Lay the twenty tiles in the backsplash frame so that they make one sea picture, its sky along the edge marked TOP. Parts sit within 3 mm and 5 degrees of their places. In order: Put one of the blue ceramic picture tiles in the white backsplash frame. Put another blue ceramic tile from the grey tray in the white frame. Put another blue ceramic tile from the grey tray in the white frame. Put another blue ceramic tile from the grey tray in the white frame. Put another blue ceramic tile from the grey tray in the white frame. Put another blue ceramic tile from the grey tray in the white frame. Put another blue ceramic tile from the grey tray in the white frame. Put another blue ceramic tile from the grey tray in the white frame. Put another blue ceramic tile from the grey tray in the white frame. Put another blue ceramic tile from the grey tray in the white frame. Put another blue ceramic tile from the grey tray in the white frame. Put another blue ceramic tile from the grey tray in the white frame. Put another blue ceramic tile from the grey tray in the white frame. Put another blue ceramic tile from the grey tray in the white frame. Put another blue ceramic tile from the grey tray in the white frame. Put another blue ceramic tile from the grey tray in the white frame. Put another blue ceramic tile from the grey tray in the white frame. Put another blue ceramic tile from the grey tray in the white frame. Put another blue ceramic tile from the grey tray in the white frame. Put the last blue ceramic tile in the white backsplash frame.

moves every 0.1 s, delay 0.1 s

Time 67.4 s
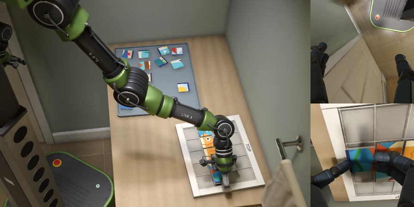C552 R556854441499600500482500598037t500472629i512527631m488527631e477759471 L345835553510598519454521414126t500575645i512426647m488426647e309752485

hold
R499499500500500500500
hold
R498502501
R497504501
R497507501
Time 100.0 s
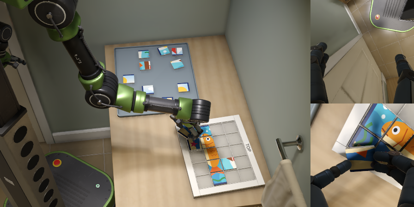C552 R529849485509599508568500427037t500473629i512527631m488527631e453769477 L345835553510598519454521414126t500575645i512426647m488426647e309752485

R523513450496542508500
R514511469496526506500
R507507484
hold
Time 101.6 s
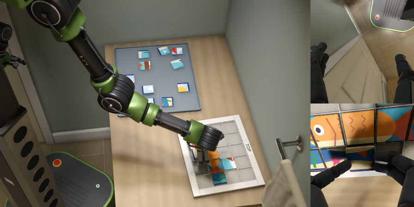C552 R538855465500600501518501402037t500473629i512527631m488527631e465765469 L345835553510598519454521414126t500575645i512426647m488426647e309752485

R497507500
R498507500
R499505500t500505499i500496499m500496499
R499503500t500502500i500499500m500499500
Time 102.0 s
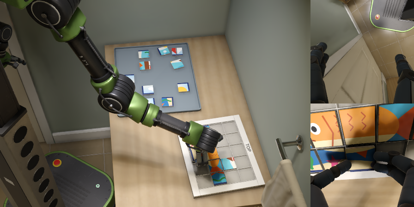C552 R537857465500600501517501401037t500473629i512527631m488527631e465765469 L345835553510598519454521414126t500575645i512426647m488426647e309752485

R500501500t500499500i500501500m500501500
Rt500497500i500502500m500502500
Ri500503500m500503500
hold
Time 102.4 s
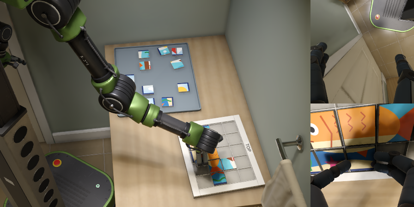C552 R537858465500600501517501401040t500471629i512528631m488529631e465765469 L345835553510598519454521414126t500575645i512426647m488426647e309752485

Rt500498500
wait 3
R498494501
R497489502500499500500t500498501i500502500m500502500
R491483508500496500500
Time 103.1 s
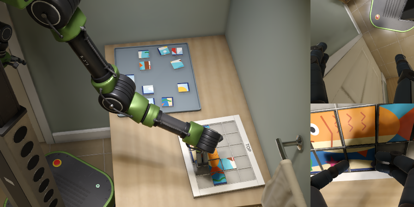C552 R537857465500600501517501401044t500469629i512530631m488530631e465765469 L345835553510598519454521414126t500575645i512426647m488426647e309752485

R482479517500491500500
R466478531500483500500t500499500
R453479544499475500500
R441484555499469500500
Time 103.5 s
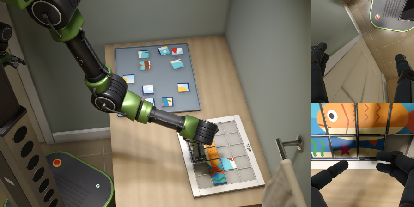C552 R531851471500600501528501404048t500467630i512532631m488532631e458767472 L345835553510598519454521414126t500575645i512426647m488426647e309752485

R434490561500465500500
R430495564500464501500
R428497565500463501500
R428499566500463501500
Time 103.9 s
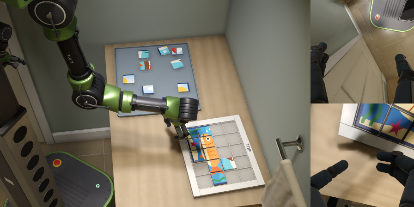C552 R512848490500600500560500420048t500467630i512532631m488532631e441771478 L345835553510598519454521414126t500575645i512426647m488426647e309752485

R428500566500463501500
R428501566501462501500
R429503565501463501500
R431508563501464500500
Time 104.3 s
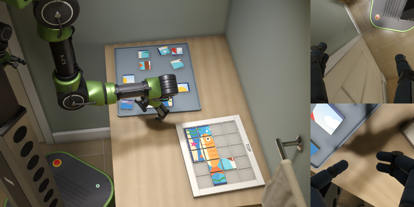C552 R490848510500600499587499450048t500467630i512532631m488532631e426772478 L345835553510598519454521414126t500575645i512426647m488426647e309752485

R436513559501466500500
R447516549501472501500
R459517537501479501500
R475514523501487501500
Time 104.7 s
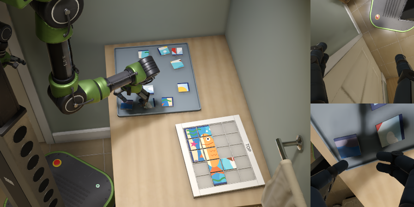C552 R471851528501600499599499483048t500467630i512532631m488532631e423772474 L344835553510598519454521414126t500575645i512426647m488426647e309752485

R487510512
hold
R498502502
hold
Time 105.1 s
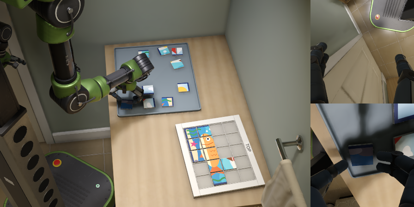C552 R466855532500600499600500491048t500467630i512532631m488532631e425772474 L345835553510598519454521414126t500575645i512426647m488426647e309752485

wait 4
R501500500
hold
hold
hold
R501506499
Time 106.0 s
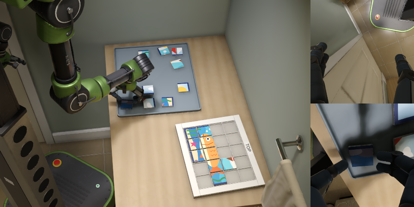C552 R467855533500600500600500491048t500467630i512532631m488532631e425772474 L345835553510598519454521414126t500575645i512426647m488426647e309752485

R501512500
R501515500
R501515500
R500511499
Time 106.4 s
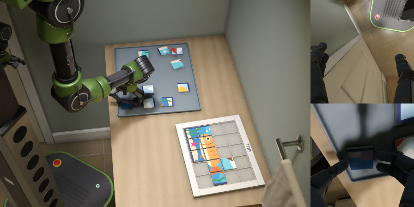C552 R467858533500600500600500491048t500467630i512532631m488532631e426772475 L345835553510598519454521414126t500575645i512426647m488426647e309752485

R500508499
hold
hold
hold
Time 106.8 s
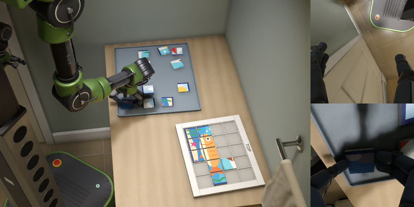C552 R467861532500600500600500491048t500467630i512532631m488532631e427772476 L345835553510598519454521414126t500575645i512426647m488426647e309752485

Ri500496500m500496500
Ri500489500m500489500
Rt500503499i500499499m500499499
Rt500504498i500501499m500501499
hold
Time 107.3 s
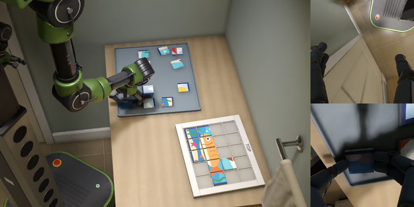C552 R467861532500600500600500491042t500467630i512526631m488526631e427772476 L345835553510598519454521414126t500575645i512426647m488426647e309752485

Rt500506499i500498499m500498499
hold
Rt500504499i500496499m500496499
Rt500503500
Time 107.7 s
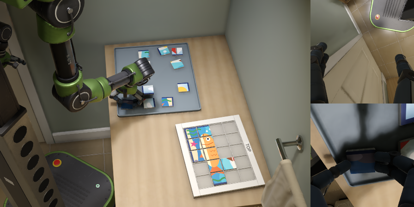C552 R467861532500600500600500491038t500473628i512528630m488528630e427772476 L345835553510598519454521414126t500575645i512426647m488426647e309752485

Rt500504499i500496499m500496499
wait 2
R500495500501500498500
R501490498502499497500
R506482492503495494500
R513476482504489492500
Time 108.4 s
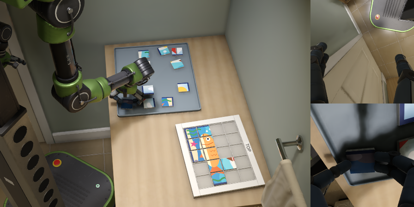C552 R467860532501600500600499492038t500472628i512528630m488527630e426772475 L345835553510598519454521414126t500575645i512426647m488426647e309752485

R526473468504479489500
R538474454503471487500
R549479443501464486500
R555485435498459487500
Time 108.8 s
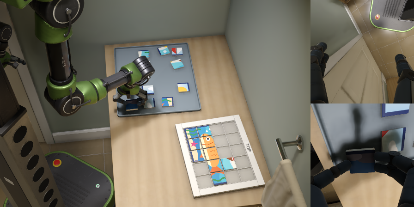C552 R474852525511599506599489509038t500472629i512527630m488527630e420771471 L344835553510598519454521414126t500575645i512426647m488426647e309752485

R559491432495457489500
R560496430492456491500
R561498430490456494500
R561499429489455497500
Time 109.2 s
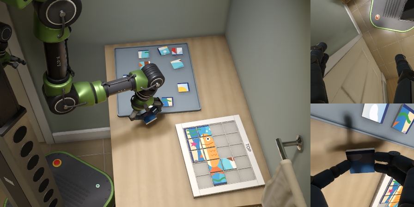C552 R492848505520597512583477550038t500472629i512527630m488527630e418771474 L344835553510598519454521414126t500575645i512426647m488426647e309752485

R562499429488455500500
R562499429487455502500
R563500429487455503500
R563502430488455504500t500506498
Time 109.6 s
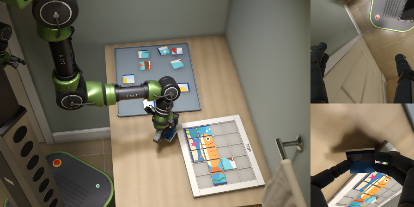C552 R511848483516598511550482585038t500472629i512527630m488527630e427772479 L345835553510598519454521414126t500575645i512426647m488426647e309752485

R561505432489456505500
R557509436490458506500
R547512447492466506500
R536513460493474505500
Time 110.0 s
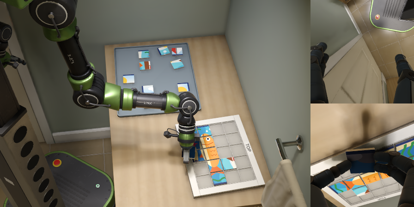C552 R529850462507600506507494600038t500473629i512528630m488528630e443771479 L345835553510598519454521414126t500575645i512426647m488426647e309752485

R522511476495484504500
R512508488497491502500
R505504495498496501500
hold
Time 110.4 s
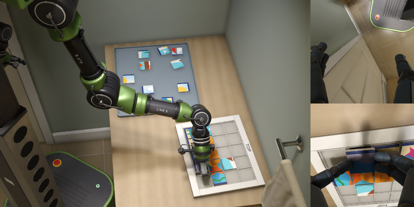C552 R538854453501600502485499599038t500473629i512528630m488528630e454769477 L345835553510598519454521414126t500575645i512426647m488426647e309752485

hold
hold
hold
R499501501
R499503501
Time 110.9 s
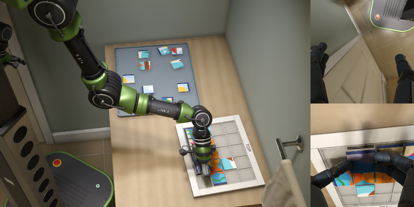C552 R539855452500600500483500599038t500473629i512528630m488528630e455769477 L345835553510598519454521414126t500575645i512426647m488426647e309752485

R499506501
R499507501
R499507500
R499505500t500504499i500497500m500497500
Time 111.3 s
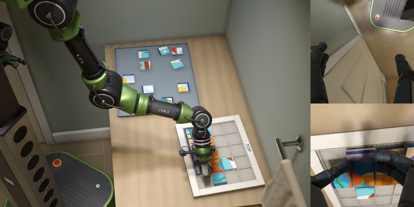C552 R538856452500600500483500599038t500473629i512528630m488528630e455769477 L345835553510598519454521414126t500575645i512426647m488426647e309752485

R499503500t500501500i500499500m500499500
Rt500499500i500501500m500501500
Rt500497500i500502500m500502500
hold
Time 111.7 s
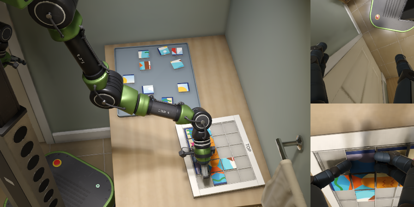C552 R538858452500600500483500599038t500472629i512528630m488528630e456768477 L345835553510598519454521414126t500575645i512426647m488426647e309752485

hold
Rt500498500i500501500m500501500
Rt500499501
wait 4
R499499500
hold
hold
R498494501501500499500
R497489503501501498500t500496502i500504502m500504502
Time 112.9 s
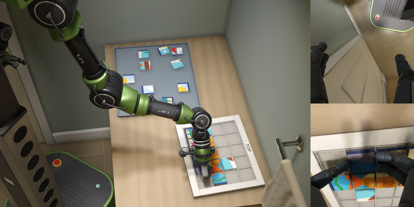C552 R538858452500600500483500599043t500469630i512530630m488530630e456768477 L345835553510598519454521414126t500575645i512426647m488426647e309752485

R494483511502507496500
R490479523503514495500
R483478544505526494500
R477478563507537493500
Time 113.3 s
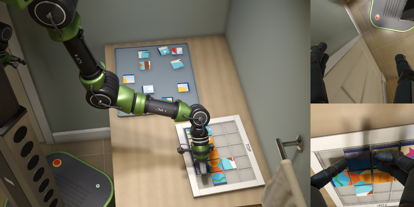C552 R537854455504600502489499599050t500466631i512533632m488533632e452770477 L345835553510598519454521414126t500575645i512426647m488426647e309752485

R471484579509547494500
R467490588510553495500
R465495593511556497500
R464498594511557499500
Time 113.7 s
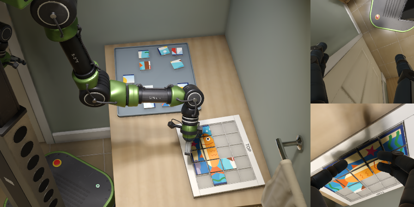C552 R530848476514599506532490594051t500465632i512533632m488533632e445771481 L345835553510598519454521414126t500575645i512426647m488426647e309752485

R464500595511557502500
R464502595511557505500
R465506592508555509500
R467511586505552513500
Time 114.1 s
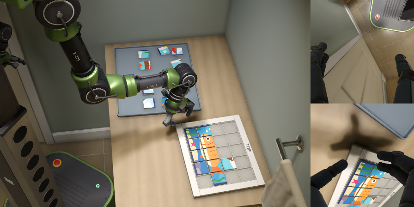C552 R520848506520598507579480557051t500465632i512533632m488533632e444771484 L345835553510598519454521414126t500575645i512426647m488426647e309752485

R472514571502543515500
R479515555499533516500
R487512534498521514500
R493508519498512511500
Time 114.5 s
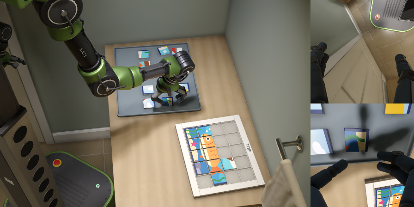C552 R511852529510600503599490512051t500465632i512533632m488533632e451769491 L345835553510598519454521414126t500575645i512426647m488426647e309752485

R497504508
hold
hold
hold
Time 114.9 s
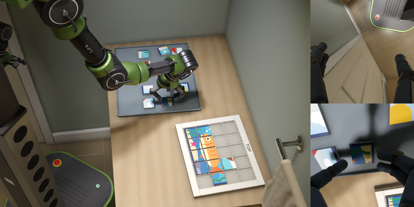C552 R510854534501600500600499502051t500465632i512533632m488533632e457767495 L345835553510598518454521414126t500575645i512426647m488426647e309752485

hold
R501503500
R503506500500499500500
R503509500
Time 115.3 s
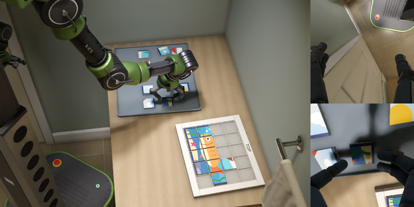C552 R510854534500600500600500502051t500465632i512533632m488533632e458767495 L345835553510598519454521414126t500575645i512426647m488426647e309752485

R502510500
R500511499
R500511500
R499510499
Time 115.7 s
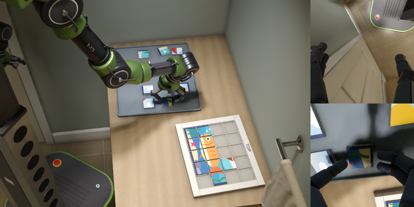C552 R511858534500600500600500503051t500465632i512533632m488533632e460766496 L345835553510598519454521414126t500575645i512426647m488426647e309752485

R499507500
R499504500
hold
hold
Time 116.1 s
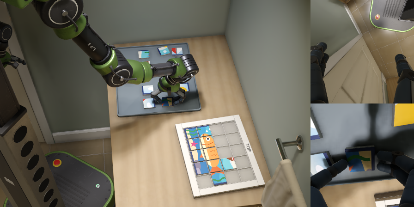C552 R511861534500600500600500503051t500465632i512533632m488533632e462765497 L345835553510598518454521414126t500575645i512426647m488426647e309752485

Rt500504498i500496498m500496498
Rt500512498i500488498m500488498
hold
Rt500500498i500500499m500500499
Rt500499498i500501498m500501498
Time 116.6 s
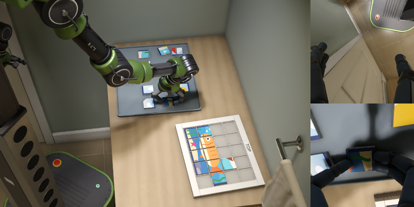C552 R511860534500600500600500503037t500473630i512527631m488527631e462765497 L345835553510598519454521414126t500575645i512426647m488426647e309752485

Rt500500498i500500498m500500498
R499500499t500504499i500497499m500497499
Ri500496500m500496500
Rt500504500
Rt500504499i500495499m500495499
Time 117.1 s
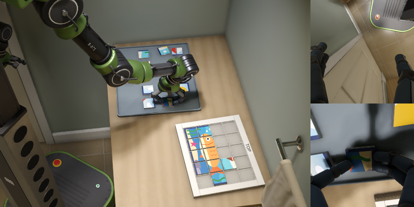C552 R511861534500600500600500503038t500473629i512528630m488528630e462765497 L345835553510598518454521414126t500575645i512426647m488426647e309752485

Rt500505499
Rt500505498
hold
R499499499
R499495499
R500489497500502500500
R503481490500509500500
R506476479500518500500
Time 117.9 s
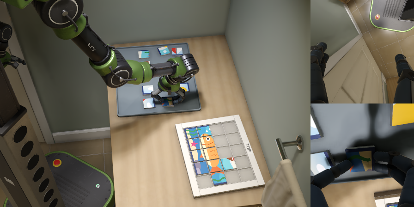C552 R511859534500600500600500502038t500473629i512528631m488527631e461765496 L345835553510598518454521414126t500575645i512426647m488426647e309752485

R512473462500534500500
R516473446500548500500
R521478432500560500500
R523484423500568500500
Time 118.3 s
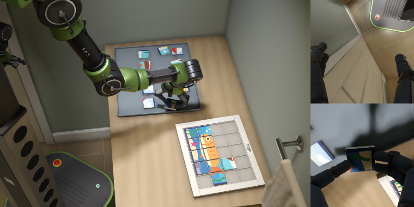C552 R515851522500600500594500466038t500473629i512528631m488527631e455768489 L345835553510598518454521414126t500575645i512426647m488426647e309752485

R525491419500572500500
R525495418500573500500
R525497418499574500500
R525499417499574500500
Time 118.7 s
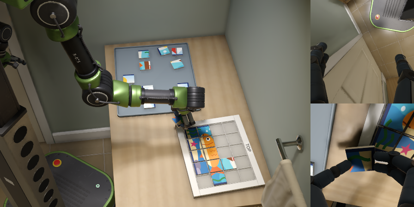C552 R523848498500600500544500410038t500473629i512528631m488527631e448770480 L345835553510598519454521414126t500575645i512426647m488426647e309752485

R526499417499574500500
R525500417499574500500
R526500417499574499500
R526502417499574499500
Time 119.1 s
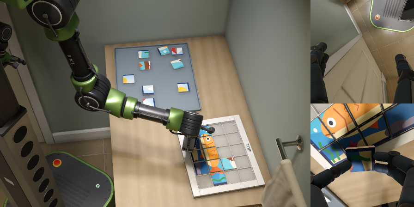C552 R530848472499600500467500406038t500473629i512528631m488527631e444771476 L345835553510598519454521414126t500575645i512426647m488426647e309752485

R526506420499572499500
R524510425499567499500
R520513439498555499500
R516513454498541499500
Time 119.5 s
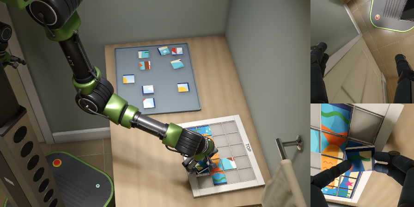C552 R538850447499600501411500455038t500473629i512528631m488527631e446770472 L345835553510598519454521414126t500575645i512426647m488426647e309752485

R510511472498526499500
R505507485
R501504494
hold
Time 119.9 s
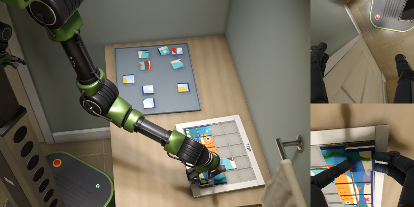C552 R541854438500600500402500482038t500473629i512528631m488527631e450769470 L345835553510598519454521414126t500575645i512426647m488426647e309752485

R500500500
hold
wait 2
R500502501
R500505502
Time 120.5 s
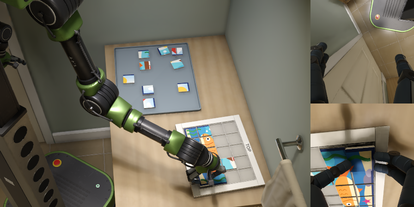C552 R541854438500600500401500483038t500473629i512528631m488527631e450769470 L345835553510598519454521414126t500575645i512426647m488426647e309752485

R500508502
R500509501
R499508501
R499506500t500504499i500496499m500496499
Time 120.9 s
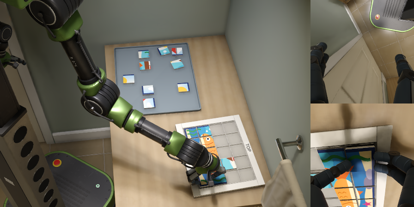C552 R542857438500600500401500483038t500473629i512528631m488527631e451769469 L345835553510598519454521414126t500575645i512426647m488426647e309752485

Rt500501500i500499500m500499500
Rt500499500i500501500m500501500
Rt500498500i500503500m500503500
Rt500497500
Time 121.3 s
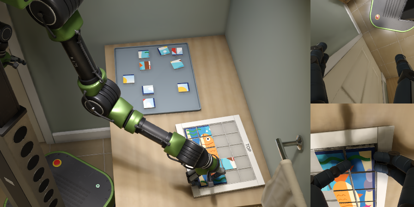C552 R541858438500600500401500483038t500472629i512527631m488527631e452769469 L345835553510598519454521414126t500575645i512426647m488426647e309752485

hold
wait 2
R499495501
R498489503500498500500t500496503i500503502m500503502
R495483510500492500500
